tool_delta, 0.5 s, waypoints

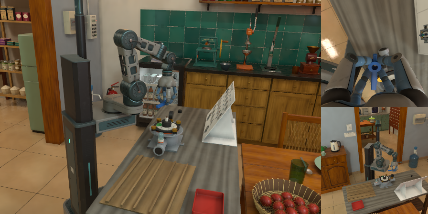R 49 523 1561, 0 100 0, 21 0 -98, 30, tips 0 -24 156, 24 0 157, 0 25 157, -24 0 157. Base. Camera 705, 1 34 94, 100 -3 0

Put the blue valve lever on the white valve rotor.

R478607476500500598485t500517492i472500484m500473484r528500484 B500500500
